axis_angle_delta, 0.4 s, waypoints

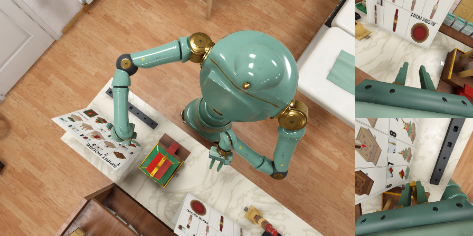R 532 -292 1029, 1 -1 -100, -90 -44 0, 15. L 394 165 1004, 69 25 -68, 34 -94 0, 30. Base. Camera 449 -44 2166, -12 -10 -99, -61 79 0

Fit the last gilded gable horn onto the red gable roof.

right position: 3.8 3.7 4.2; rotation: 0.00 -0.02 -1.00 30.3; gripper: 0.0
left position: 0.0 0.0 0.0
base: 0.0 0.0 0.0
